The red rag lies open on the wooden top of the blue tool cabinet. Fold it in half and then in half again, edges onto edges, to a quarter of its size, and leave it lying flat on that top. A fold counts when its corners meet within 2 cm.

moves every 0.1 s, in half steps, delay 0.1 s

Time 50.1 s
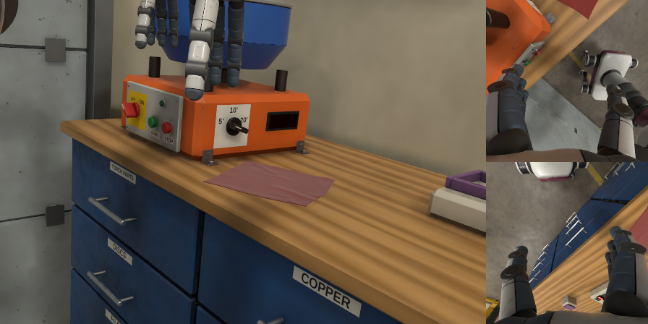C515 R492515394500600500508500600126t500425645i523574647m500574647r477574647e446434334 L460510489500600500492500400126t500576645i523426647m500426647r477426647e427420424

hold
R497500488 L509506495500510500500
R491500466 L521514487500524500500
R484500436 L540522478500544500500
R477500412 L555528469500564500500e509500515
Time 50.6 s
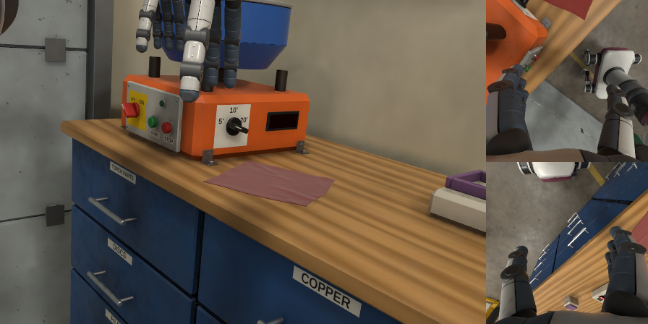C515 R490515387500600500508500600126t500425645i523574647m500574647r477574647e444431328 L464513487500600500474500403126t500576645i523426647m500426647r477426647e427419425

R472500394 L564528469500580500500e512500523
R471500382 L567526471501590498500e510496533
R468498379 L566522474499596497500e508494543
R466498383 L565520476499600497500e516500538
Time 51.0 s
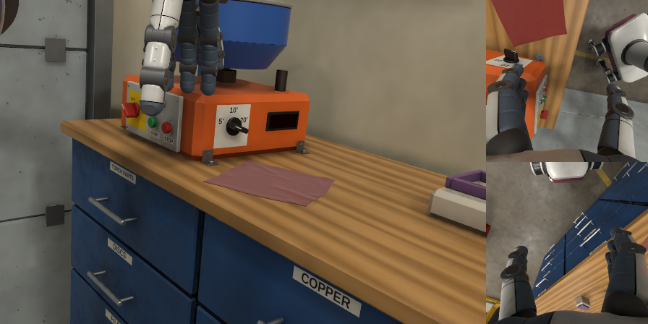C515 R485515367501600501508499600126t500425645i523574647m500574647r477574647e438428313 L476518481500600500428500431126t500576645i523426647m500426647r477426647e430419429

R472500400e462506412 L565518476500600500500e525506533
R482500422e479516423 L568518475500598500500e524506539
R490500452e492516448 L567520477498598499500e521506551
L564522478499600497500
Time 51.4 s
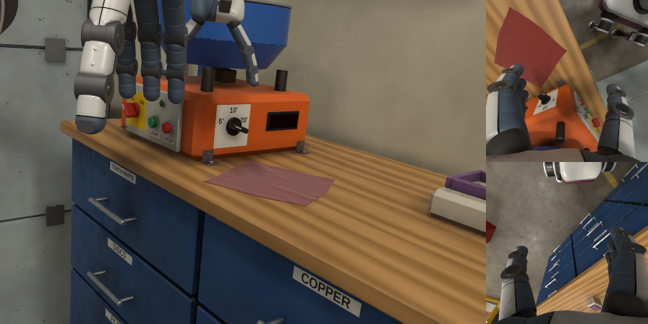C515 R479515347500600501508499600126t500425645i523574647m500574647r477574647e429429291 L492522475499600500400499506126t500576645i523426647m500426647r477426647e436421440

R498500499 L561526481499600497500
L557534484500598500500
L551544487500598500500
L543554491501598498500
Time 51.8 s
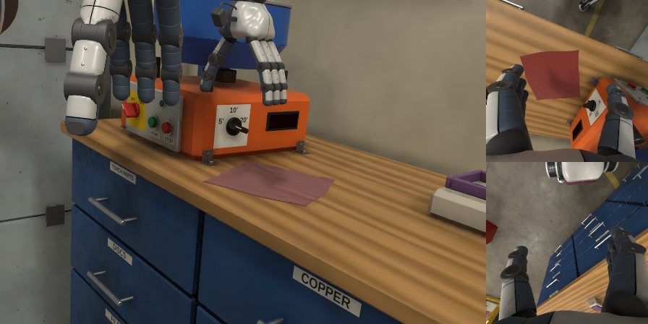C515 R479515346500600500508500600126t500425645i523574647m500574647r477574647e429429291 L504529471499600500430499572126t500576645i523426647m500426647r477426647e443425453

L538560493499598497500
R500500500 L535564494498600499500e541540555
L535564496500598500500
L535562496501594498500
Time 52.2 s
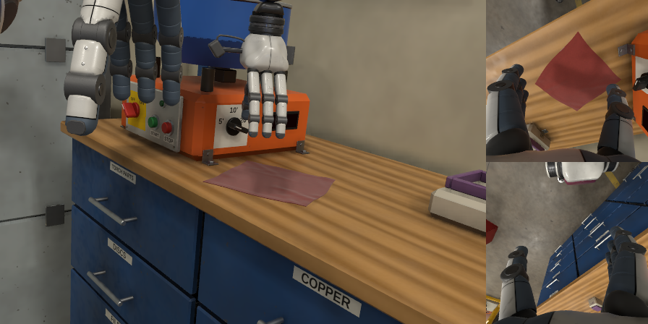C515 R479515347500600500508500600126t500425645i523574647m500574647r477574647e429429291 L511541470499600500487500599126t500576645i523426647m500426647r477426647e449430462

L530552496499580497500
L520540498500562500500
L513524499500538500500
hold
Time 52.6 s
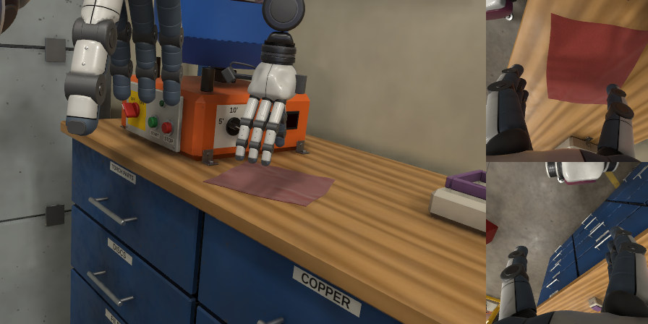C515 R479515347500600500508500600126t500425645i523574647m500574647r477574647e429430291 L517551469499600500540500592126t500576645i523426647m500426647r477426647e457440471

hold
L500498500501500498500
L500500500
hold
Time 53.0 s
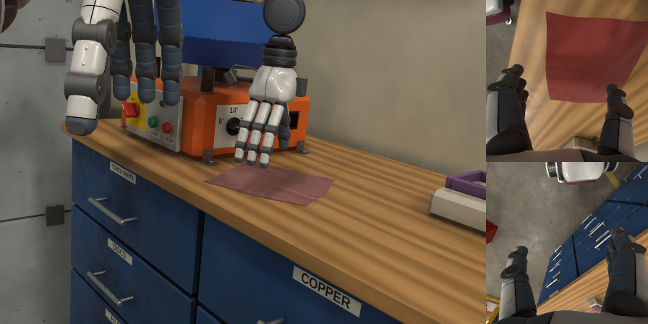C515 R479515347500600500508500600126t500425645i523574647m500574647r477574647e429430291 L517552469500600500543500590126t500576645i523426647m500426647r477426647e458441472

Lt500499500i500502500m500502500r500502500
Lt500497500i500503500m500503500r500503500
Lt500497500i500517505m500517505r500517505
Li500517504m500517504r500517504
Li500517504m500517504r500517504
Li500517503m500517503r500517503
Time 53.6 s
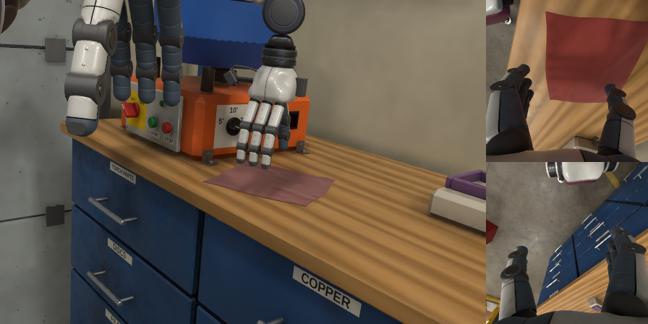C515 R479515347500600500508500600126t500425645i523574647m500574647r477574647e429430291 L517552469500600500543500590117t500573645i523438650m500438650r477438650e457440472

Li500517502m500517502r500517502
Li500517501m500517501r500517501
Li500517500m500517500r500517500
Li500517499m500517499r500517499
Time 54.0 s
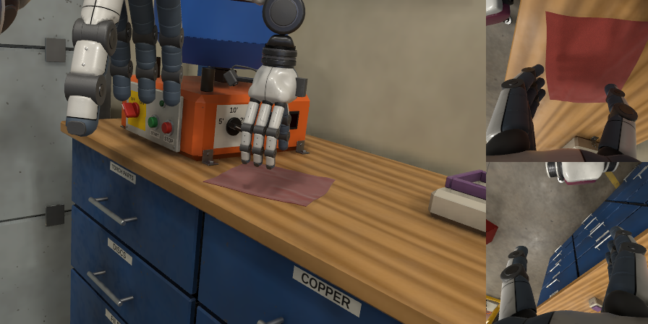C515 R479515347500600500508500600126t500425645i523574647m500574647r477574647e429430291 L517552469500600500543500590098t500573645i523457653m500457653r477457653e457440472

Li500517498m500517498r500517498
Lt500501500i500516497m500516497r500516497
Lt500502499i500516496m500516496r500516496
Lt500503500i500515496m500515496r500515496
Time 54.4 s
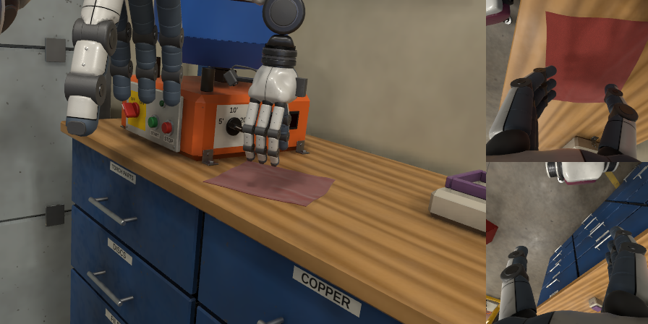C515 R479515347500600500508500600126t500425645i523574647m500574647r477574647e429430291 L517552469500600500543500590079t500573645i523477651m500477651r477477651e458440472

L498510499
L497526501t500502500
L497546503
L495558502500502500500
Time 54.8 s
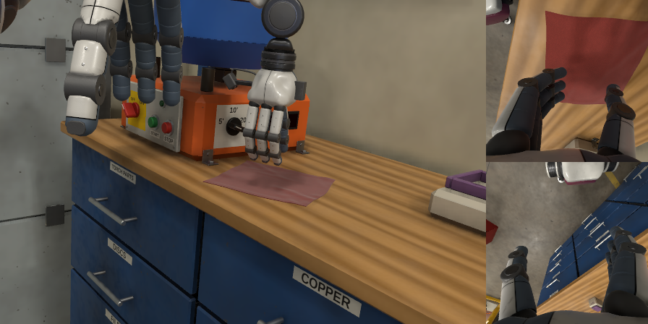C515 R479515346500600500508500600126t500425645i523574647m500574647r477574647e429430291 L517555469500600500543500590068t500576645i523491647m500491647r477491647e460443472

L496556500
L497546501
L499532497500502500500
L498520490
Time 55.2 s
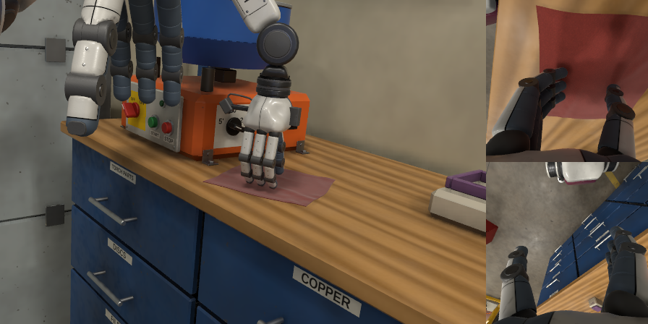C515 R479515347500600500508500600126t500425645i523574647m500574647r477574647e429429291 L516566470500600500543500590067t500576645i523492647m500492647r477492647e464448472

L496516479500508500500
L495516461499514502500
L493514447499518502500
L490514439499520502500
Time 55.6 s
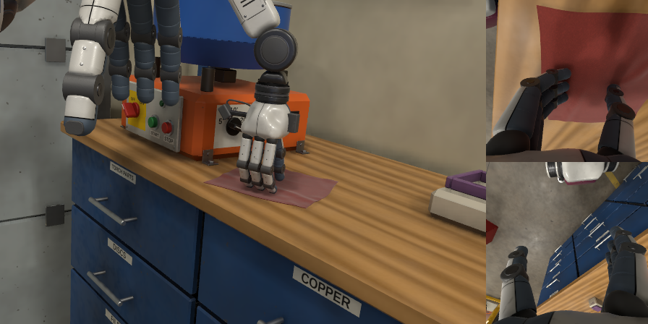C515 R479515347500600500508500600126t500425645i523574647m500574647r477574647e429429291 L516567465500600500548500588063t500577644i523497644m500497644r477497644e465447470

L491512435499522502500
L491512435497524501500
L489512434497524501500
L489512434499522502500
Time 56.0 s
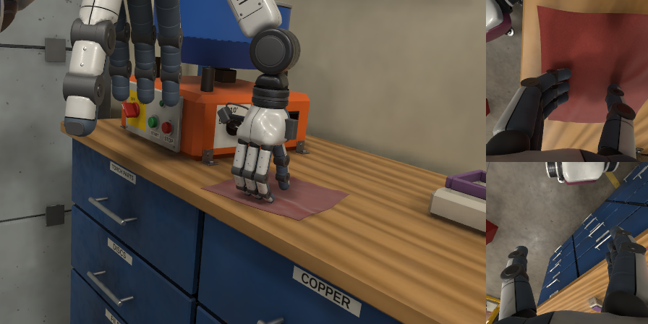C515 R479515346500600500508500600126t500425645i523574647m500574647r477574647e429430291 L514567453500600501561499579063t500577644i523497644m500497644r477497644e466446463

L491512435499522502500
L493512436499522502500
L494512445497520501500e512506464
L494512458497516501500e508504473
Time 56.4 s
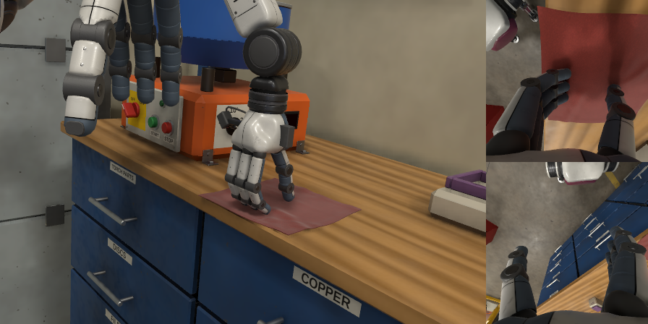C515 R479515347500600500508500600126t500425645i523574647m500574647r477574647e429429291 L512567438500600501574499567063t500577644i523497644m500497644r477497644e467445454

L494512473499510502500e508508486
L497512488499504502500
hold
hold
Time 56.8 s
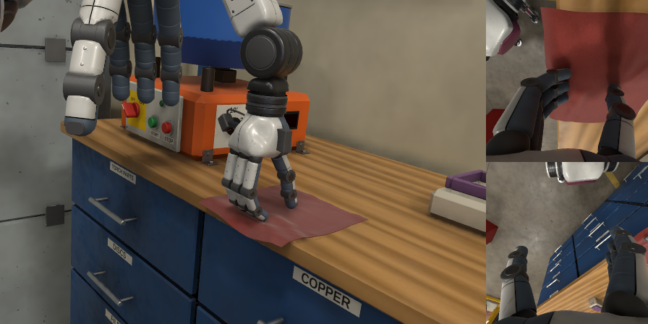C515 R479515346500600500508500600126t500425645i523574647m500574647r477574647e429429291 L512567433500600501578499562063t500577644i523497644m500497644r477497644e468445452

hold
hold
hold
Le507512518
Le509520545
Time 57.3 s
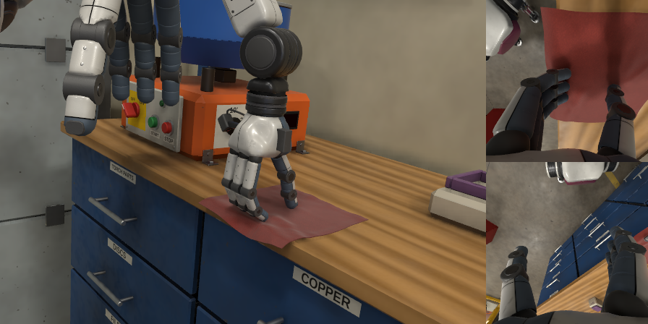C515 R479515346500600500508500600126t500425645i523574647m500574647r477574647e429429291 L512567433500600500578499562063t500577644i523497644m500497644r477497644e468445454

L498514499e510530561
Le510538572
Le508544576
Le508552576
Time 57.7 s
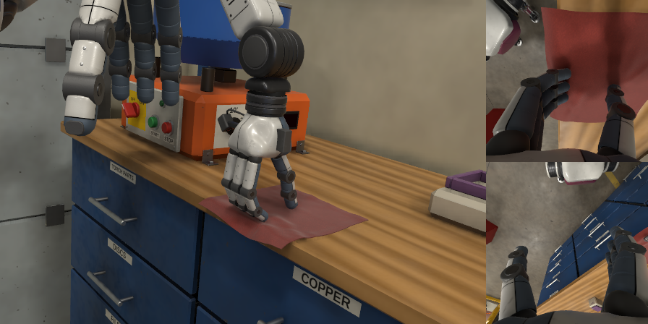C515 R479515346500600500508500600126t500425645i523574647m500574647r477574647e429429291 L512567433500600500578499562063t500577644i523497644m500497644r477497644e469451468

Le507558573
Le506566572
Le505562559
hold
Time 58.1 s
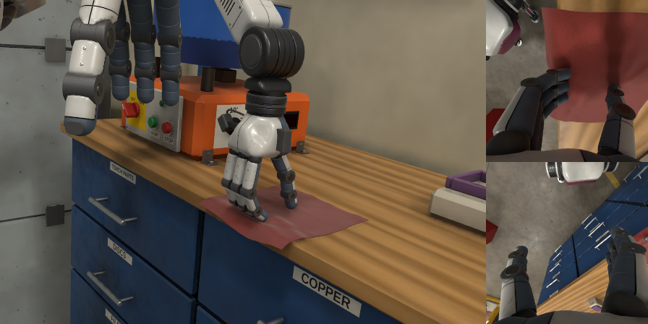C515 R479515346500600500508500600126t500425645i523574647m500574647r477574647e429429291 L512567433501600500578499562063t500577644i523497644m500497644r477497644e469460479

L499514502
hold
hold
L503514503
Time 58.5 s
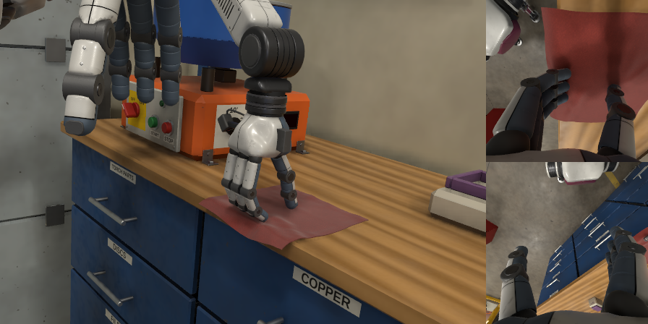C515 R479515346500600500508500600126t500425645i523574647m500574647r477574647e429429291 L512567433501600500578500562063t500577644i523497644m500497644r477497644e469463483

L506512507
L508508508500500500500
L508502508503500499500
L501488503504500495500
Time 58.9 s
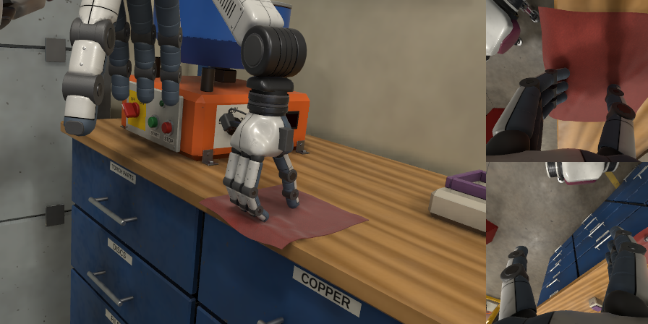C515 R479515346500600500508500600126t500425645i523574647m500574647r477574647e429429291 L513566434501600500578500562065t500577644i523494645m500494646r477494646e469464483

L492476494508500491500t500499500
L478472480514498484500e491458470
L467482470519498478500
L463496464522498475500
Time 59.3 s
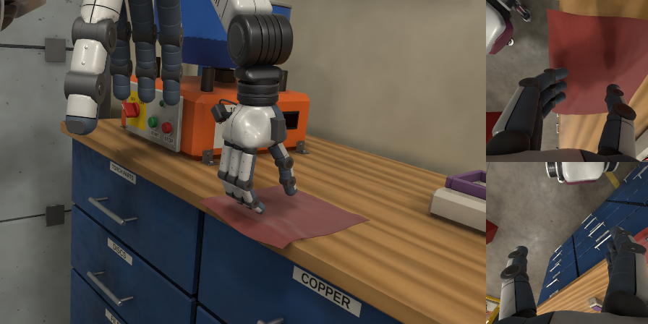C515 R479515347500600500508500600126t500425645i523574647m500574647r477574647e429429291 L509562431512599509577485562066t500576644i523492647m500492647r477492647e467455477

L461506463523498473500
L467520470523498473500
L476532481522498475500
L486542487518500479500
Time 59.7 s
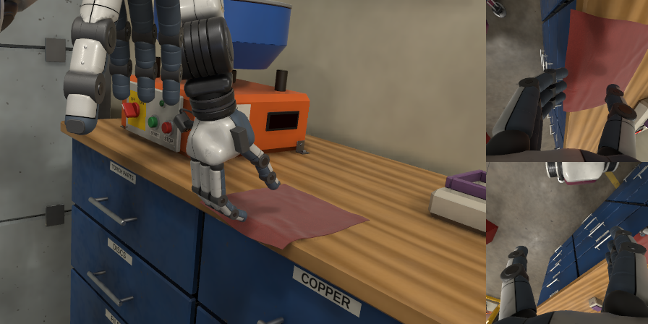C515 R479515346500600500508500600126t500425645i523574647m500574647r477574647e429429291 L503565425531592526571460558066t500576644i523492647m500492647r477492647e469448455

L495546496512500483500e528532440
L503542503507500490500
L510532511504500495500
L520518515
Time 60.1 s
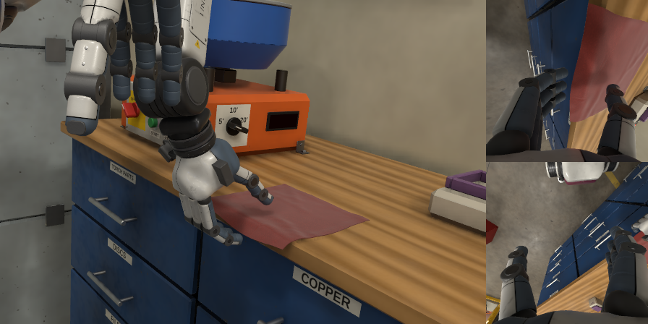C515 R479515347500600500508500600126t500425645i523574647m500574647r477574647e429429291 L503573425538587531567451555066t500576644i523492647m500492647r477492647e474453447

L522506519
L519498517
L514490513
L508480506
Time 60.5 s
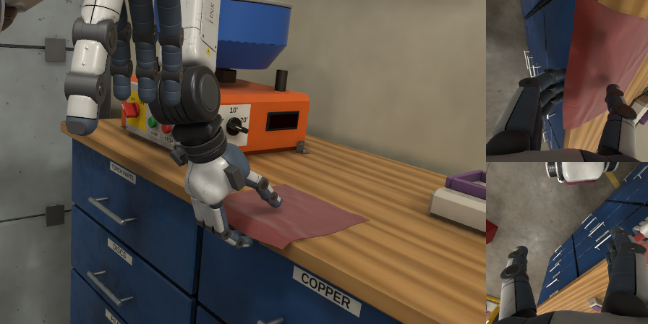C515 R479515347500600500508500600126t500425645i523574647m500574647r477574647e429429291 L507574429538587532567450555066t500576644i523492647m500492647r477492647e475454448

L504472502
L501470503
L503472503
L505480504e490488513
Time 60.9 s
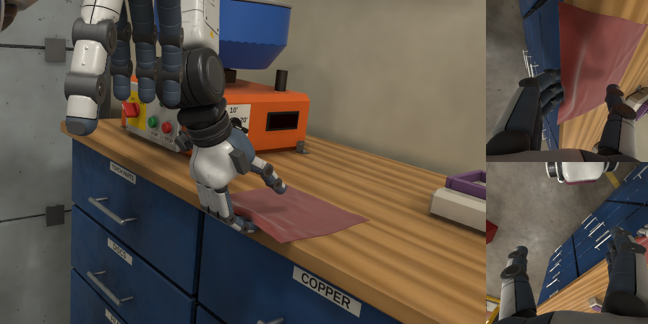C515 R479515347500600500508500600126t500425645i523574647m500574647r477574647e429429291 L508568429538587532567450555066t500576644i523492647m500492647r477492647e472450450

L505486502e494494513
hold
hold
hold
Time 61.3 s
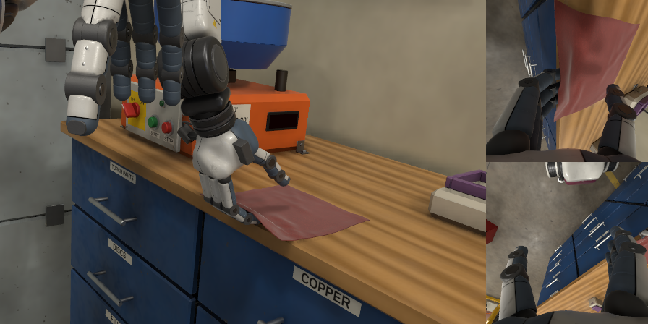C515 R479515347500600500508500600126t500425645i523574647m500574647r477574647e429429291 L509565430538587532567450555066t500576644i523492647m500492647r477492647e470448452

L500500500t500499500m500502499r500502499
Lt500492502i500502499
Lt500477506
Lt500470506
Lt500468504i500501499
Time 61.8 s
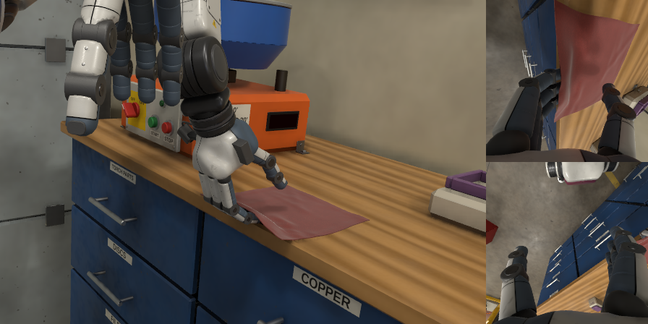C515 R479515347500600500508500600126t500425645i523574647m500574647r477574647e429429291 L509565430538587532567450555054t500565648i523493646m500494646r477494646e470448452

Lt500468501
Lt500469498
Lt500469495
Lt500470492
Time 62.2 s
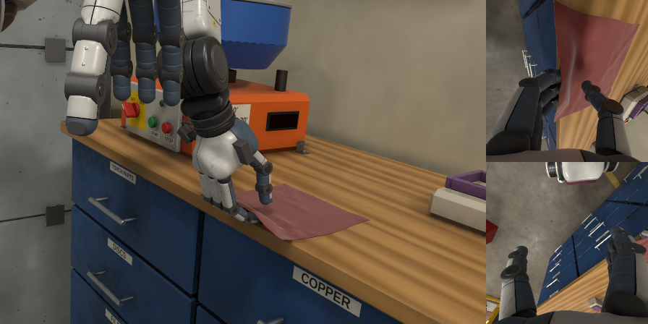C515 R479515347500600500508500600126t500425645i523574647m500574647r477574647e429429291 L509565430538587532567450555014t500525649i523494645m500494646r477494646e470448452

Lt500474490
hold
hold
hold
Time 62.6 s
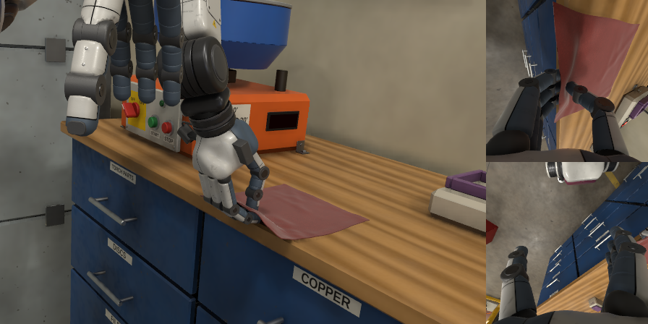C515 R479515347500600500508500600126t500425645i523574647m500574647r477574647e429429291 L509565430538587532567450555000t500506643i523494645m500490647r477494646e470448452

hold
hold
L503494503497500503500
L506486507492500509500
L512476512486500516500
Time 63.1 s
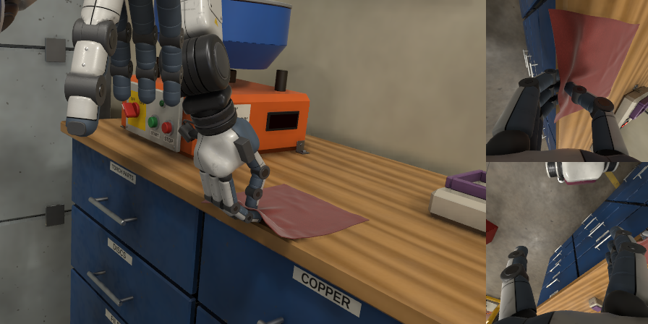C515 R479515346500600500508500600126t500425645i523574647m500574647r477574647e429429291 L509564430536589529569454556000t500505642i523494645m500489647r477494646e469448455

L521470516482500521500
L529472524478500525500
L536476529476500529500
L540490533476500529500
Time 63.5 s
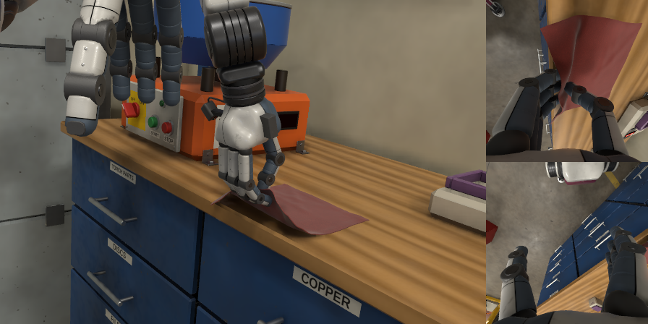C515 R479515346500600500508500600126t500425645i523574647m500574647r477574647e429429291 L513559434522596518574472561000t500505642i523494645m500489647r477494646e466448467

L542502534480500526500
L534508528485500520500
L523508521488500512500
L510504511493500506500
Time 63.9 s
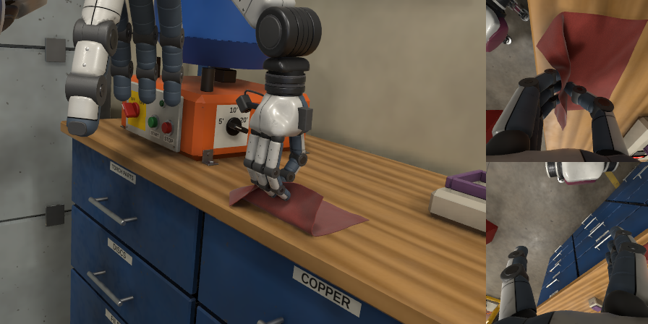C515 R479515347500600500508500600126t500425645i523574647m500574647r477574647e429429291 L521559440505600504577494564000t500504642i523494645m500489647r477494646e467458481

hold
L501500498
hold
hold
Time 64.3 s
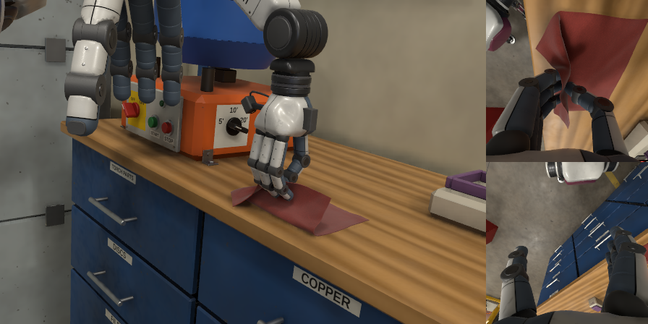C515 R479515346500600500508500600126t500425645i523574647m500574647r477574647e429429291 L522559441503600502577496564000t500504642i523494645m500489647r477494646e467460483

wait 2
L500500500
L505500504
L512502512499500502500
L523504521
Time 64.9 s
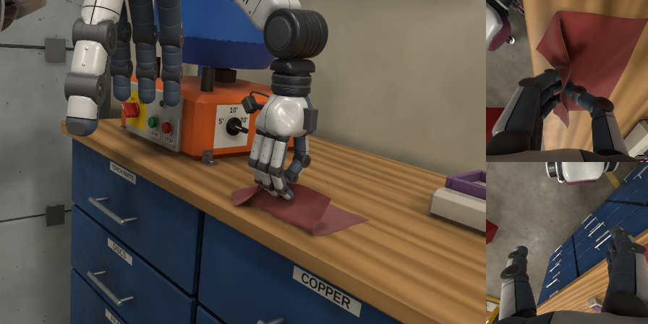C515 R479515347500600500508500600126t500425645i523574647m500574647r477574647e429429291 L522559441503600502577496564000t500504642i523494645m500489647r477494646e467461483

L534506528498500504500
L538508532
L542508534497498501500
L538510532497498501500
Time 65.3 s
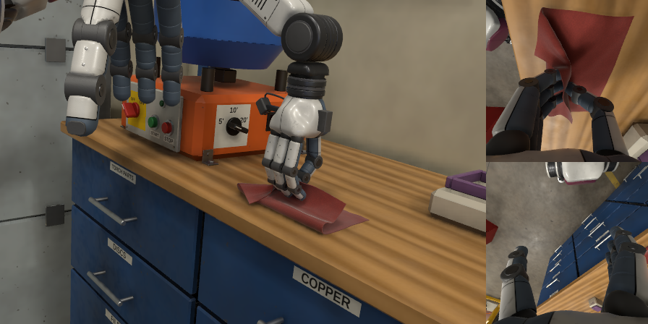C515 R479515347500600500508500600126t500425645i523574647m500574647r477574647e429429291 L528560446501600501577499564000t500504642i523494645m500489647r477494646e469464484

L532512527
L523510521
L518508514
L511504509
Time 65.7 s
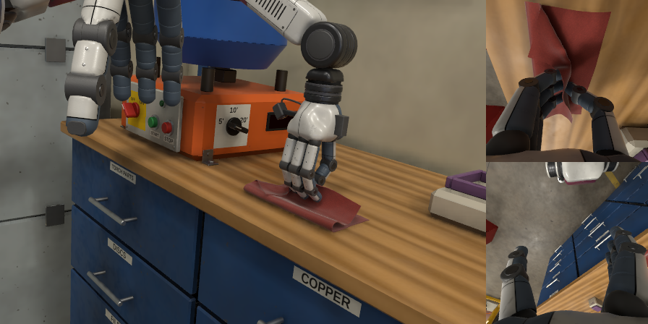C515 R479515347500600500508500600126t500425645i523574647m500574647r477574647e429429291 L535563452500600500576500565000t500504642i523494645m500489647r477494646e471469484

Le503510503
L500502500
hold
hold
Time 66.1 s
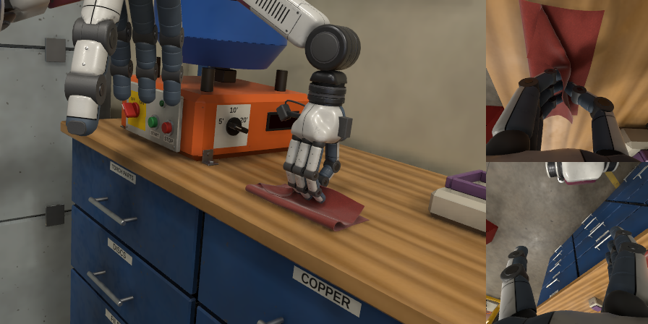C515 R479515347500600500508500600126t500425645i523574647m500574647r477574647e429429291 L536563453500600500576500565000t500504642i523494645m500489647r477494646e472471484

hold
L504498502
L505498504
L505500504
L503502503
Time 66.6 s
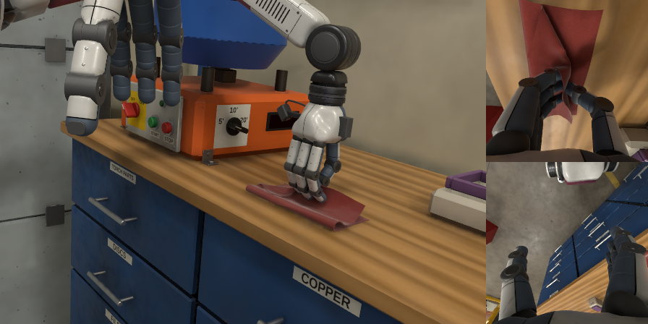C515 R479515347500600500508500600126t500425645i523574647m500574647r477574647e429429291 L537563454500600500576500565000t500504642i523494645m500489647r477494646e472471484

hold
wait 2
Lt500517503i500498501m500503499r500498501
Lt500520505
Lt500524506
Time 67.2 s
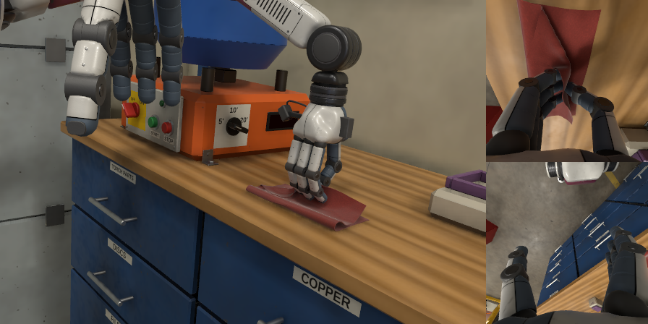C515 R479515347500600500508500600126t500425645i523574647m500574647r477574647e429429291 L537563454500600500576500565000t500506642i523493646m500489647r477494646e472471484

Lt500524504
Lt500525502
Lt500525500
Lt500525499
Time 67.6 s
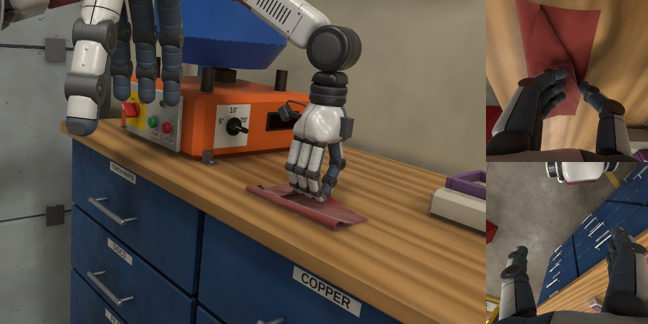C515 R479515347500600500508500600126t500425645i523574647m500574647r477574647e429429291 L537563454500600500576500565027t500536648i523492646m500491647r477492647e472471484

Lt500524497
Lt500519497
Lt500513497
hold
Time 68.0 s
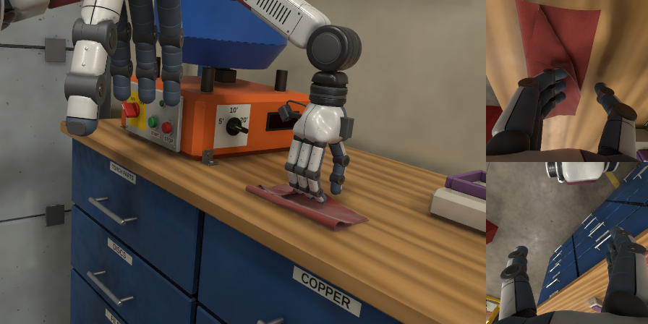C515 R479515347500600500508500600126t500425645i523574647m500574647r477574647e429429291 L537563454500600500576500565051t500561646i523492646m500491647r477492647e472471484

Lt500504499
L502500501
L502500505
L501502512
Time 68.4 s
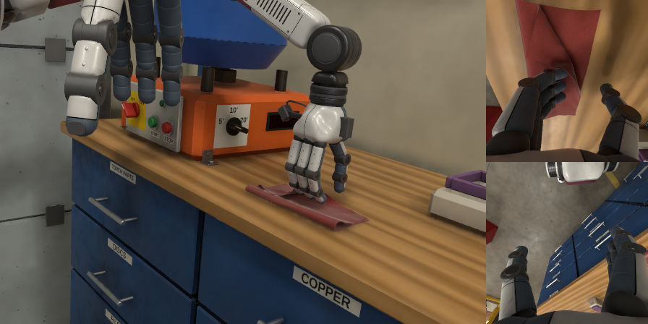C515 R479515347500600500508500600126t500425645i523574647m500574647r477574647e429429291 L538563454500600500576500565056t500565645i523492646m500491647r477492647e472471484

L501500522
L502496529
L501492533
L498488539
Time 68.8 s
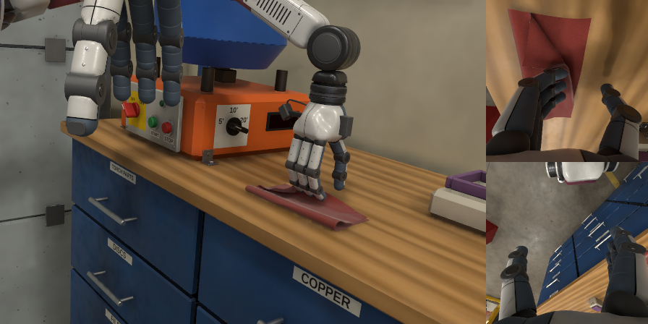C515 R479515347500600500508500600126t500425645i523574647m500574647r477574647e429429291 L538563459500600500576500565057t500566645i523492646m500491647r477492647e470472487

L497488542
L494490543
L491488535
L490482522
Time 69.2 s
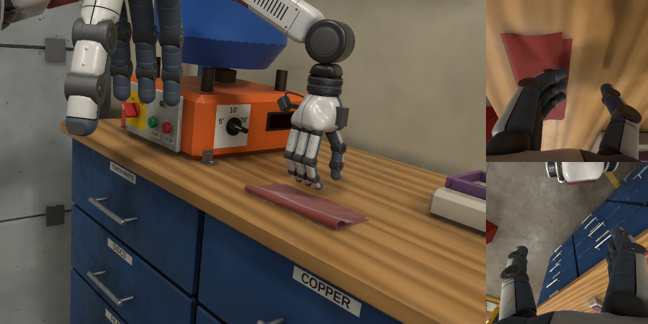C515 R479515347500600500508500600126t500425645i523574647m500574647r477574647e429429291 L537561467500600500576500565057t500566645i523492646m500491647r477492647e468471490

L487472494
L485470469
L485474459
L486484463
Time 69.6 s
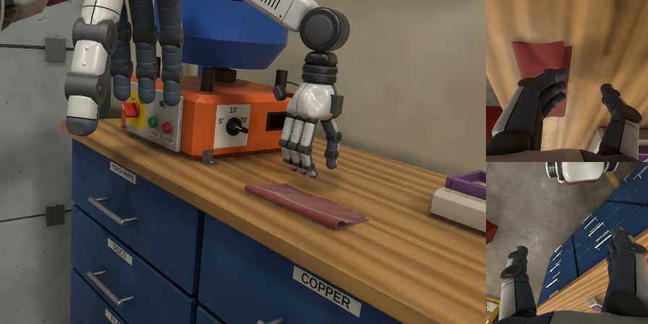C515 R479515347500600500508500600126t500425645i523574647m500574647r477574647e429429291 L534555465501600500576500565057t500566645i523492646m500491647r477492647e465467491

L492492479
hold
hold
hold
Lt500480502i500493499m500493499r500493499
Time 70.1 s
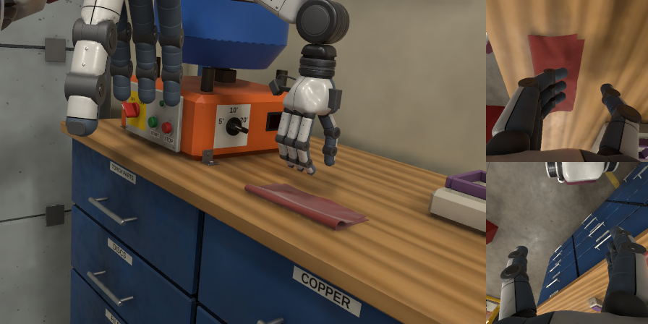C515 R479515347500600500508500600126t500425645i523574647m500574647r477574647e429429291 L533554461500600500576500565057t500566645i523492646m500491647r477492647e465465491

Lt500471503
L500500500t500471502i500492500m500492500r500493499
Lt500473499i500490501m500490501r500491501
Lt500482498i500489501m500490501r500490501
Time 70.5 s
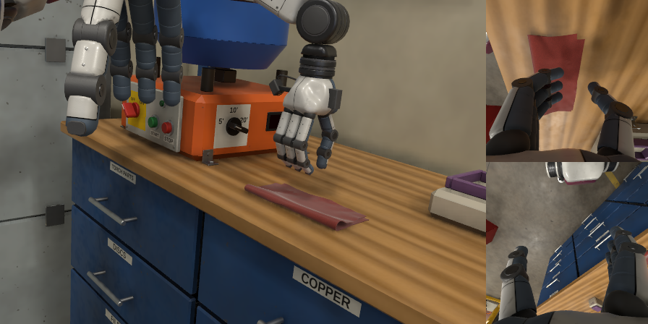C515 R479515347500600500508500600126t500425645i523574647m500574647r477574647e429429291 L533554461500600500576500565037t500538647i523484646m500483646r477484646e465465491

Li500489501m500490501r500489501
Li500489500m500490500r500490500
Lt500497499i500489500m500490500r500489500
Lm500491500r500490500
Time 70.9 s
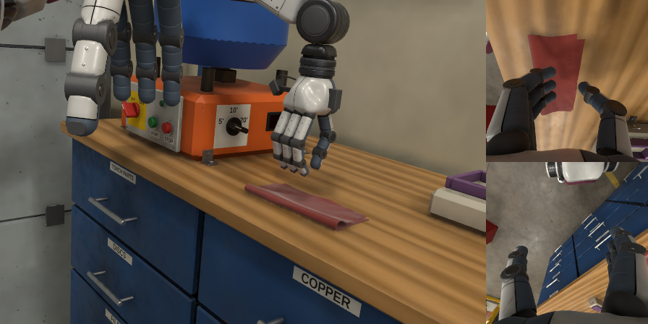C515 R479515347500600500508500600126t500425645i523574647m500574647r477574647e429429291 L533554461500600500576500565038t500527646i523471647m500472647r477472647e465465491

Lr500493500
hold
hold
L494506508498502504500
L488514519496506505500e494516519
